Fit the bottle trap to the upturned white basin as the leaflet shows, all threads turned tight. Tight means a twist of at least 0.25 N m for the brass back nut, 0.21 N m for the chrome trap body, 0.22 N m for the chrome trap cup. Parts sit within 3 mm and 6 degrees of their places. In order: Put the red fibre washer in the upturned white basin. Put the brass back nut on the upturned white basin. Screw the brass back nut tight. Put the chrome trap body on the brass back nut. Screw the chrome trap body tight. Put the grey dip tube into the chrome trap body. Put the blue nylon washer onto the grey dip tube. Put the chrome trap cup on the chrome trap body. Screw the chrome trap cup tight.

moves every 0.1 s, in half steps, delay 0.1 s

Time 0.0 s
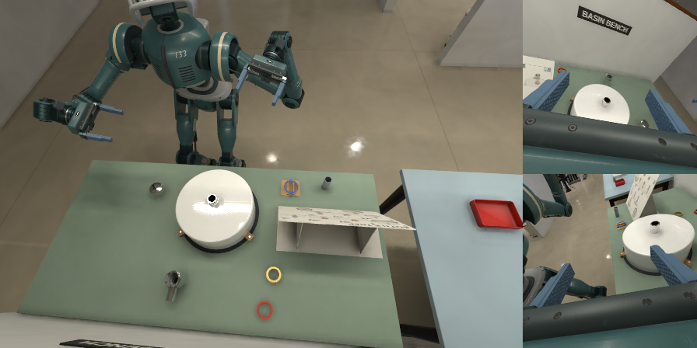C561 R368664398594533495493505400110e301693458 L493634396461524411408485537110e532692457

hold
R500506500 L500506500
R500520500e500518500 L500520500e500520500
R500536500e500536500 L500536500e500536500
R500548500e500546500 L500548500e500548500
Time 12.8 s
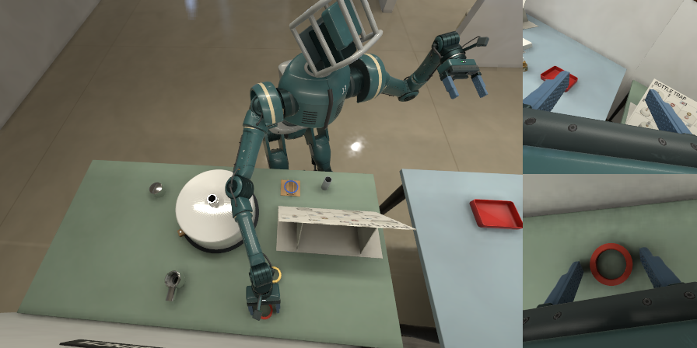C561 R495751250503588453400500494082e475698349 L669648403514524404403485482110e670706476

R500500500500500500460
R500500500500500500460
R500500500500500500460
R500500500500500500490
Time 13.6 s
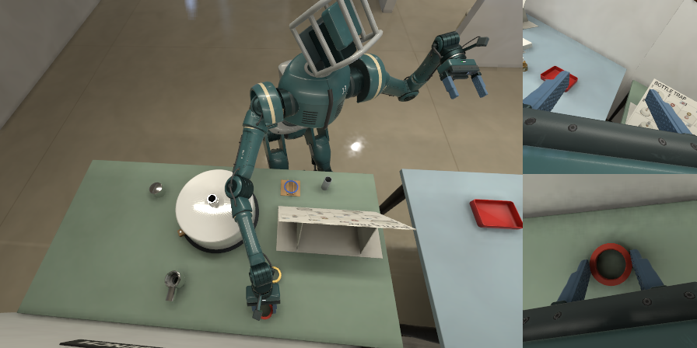C561 R495750250503588453400500494058e475698349 L669648403514524404403485482110e670707476

R501432516500504500500
R500416530500506500500
R499408541500508500500
R499406550500510500500
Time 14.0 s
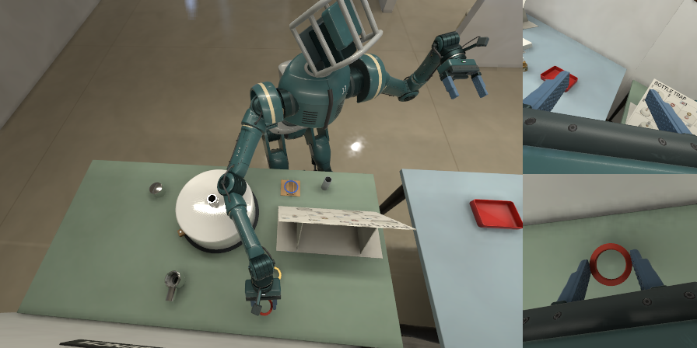C561 R495735255501588453400500497058e469695350 L669648403514524404403485482110e670706476

R499406550501510499500
R500406548501510499500
R500406548501510499500e481478503
R500408551503510500500
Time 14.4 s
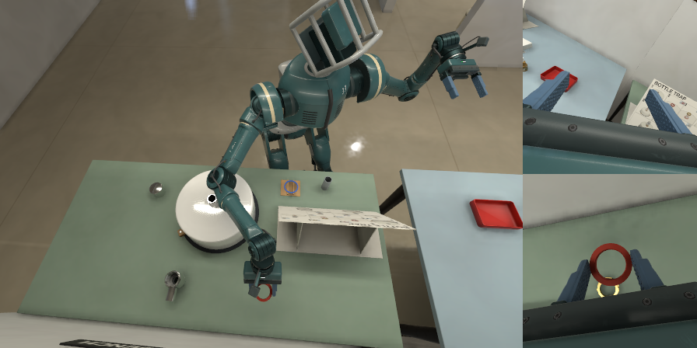C561 R495715265498588453400500505058e460690353 L669648403514524404403485482110e670707476

R500408551503510500500
R500412554500510500500
R500420559500512500500
R501432567500512500500e481472506
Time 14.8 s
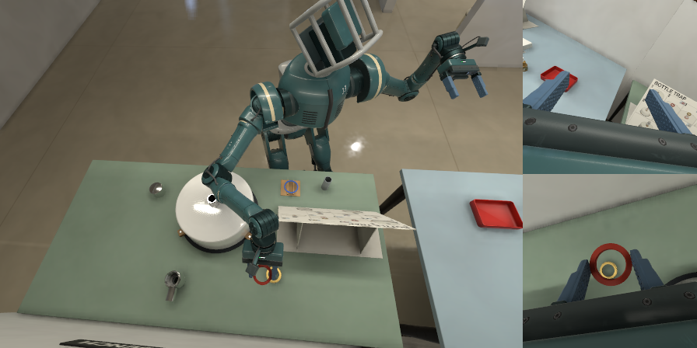C561 R495697276495588453401500512058e457685353 L669648403514524404403485482110e670707476

R500442572501514499500e471462513
R501452582501516499500e464452519
R500462589501518499500e460450525
R501472596501518499500e459450529
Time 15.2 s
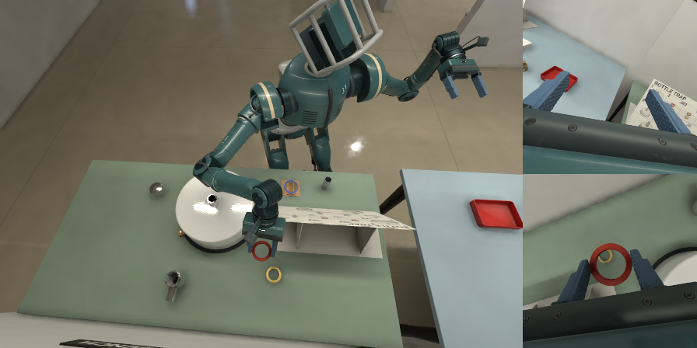C561 R495685292489588454403500522058e451677356 L669648403514524404403485482110e670707476

R502482601503518500500e462454529
R502486606503520500500e466456531 Le501500501
R502486603501520499500e471454531
R501480594501518499500e474446531
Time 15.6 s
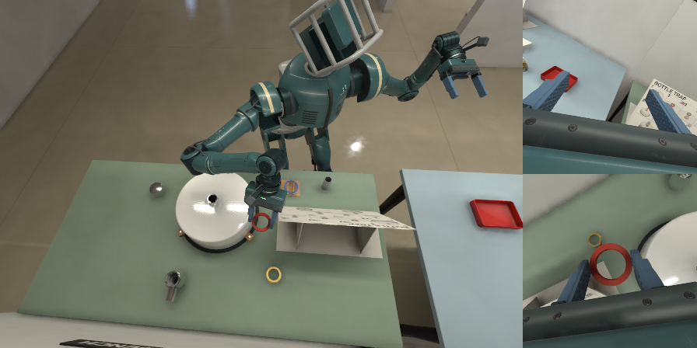C561 R495681313483588455406500535058e443668362 L669648403514524404403485482110e670706476

R502476579503516497500e483438529
R499482550e493456519
R499492520503504500500e497480508
hold
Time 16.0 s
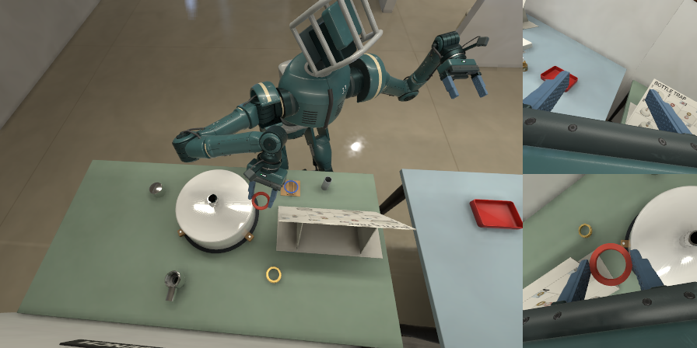C561 R494677327480588457410500544058e439657368 L669648403514524404403485482110e670706476

hold
R501500499
B502499493
B505497479
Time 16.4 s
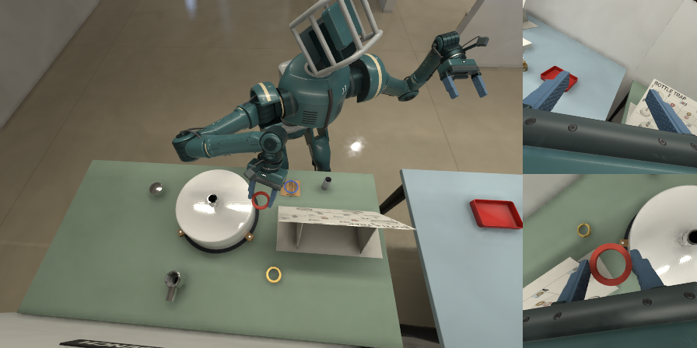C561 R494677327479588458410500544058e439657368 L669648403514524404403485482110e670706476

B509495461
B512494447
B515493437
B517492431
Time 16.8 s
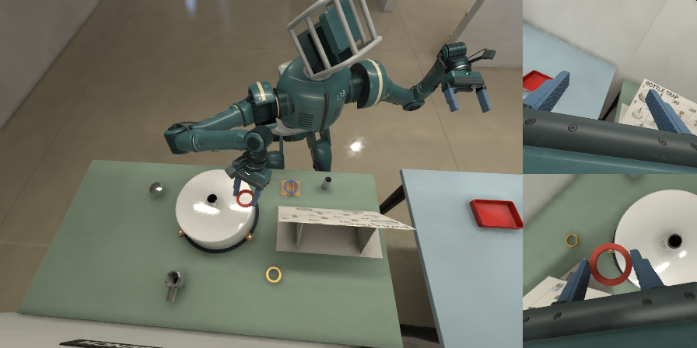C561 R480677329475588461416500554058e431657375 L662648384502524403401485494110e671706460

B517491428
B516491431
B514492437
B512494448
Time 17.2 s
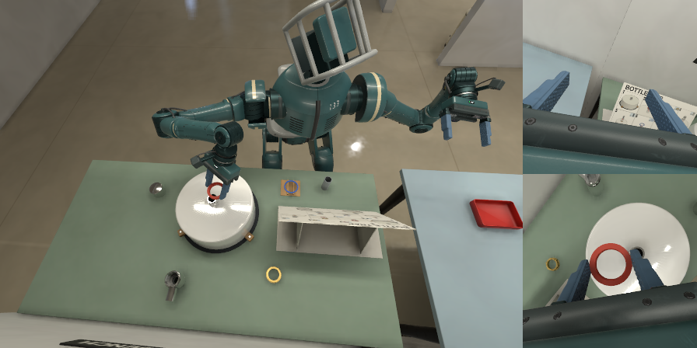C561 R455677338467588467429500570058e417657392 L645648355482524405402485514110e670706427

B509496461
B505497478
hold
hold
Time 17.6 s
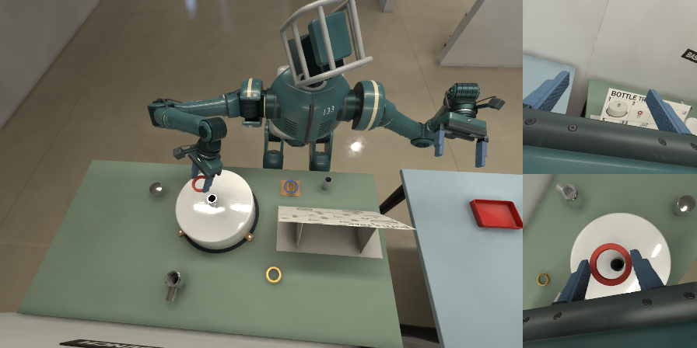C561 R444677344464588470436500577058e411657404 L634648342473524407404485524110e666706408

hold
hold
hold
R500514500
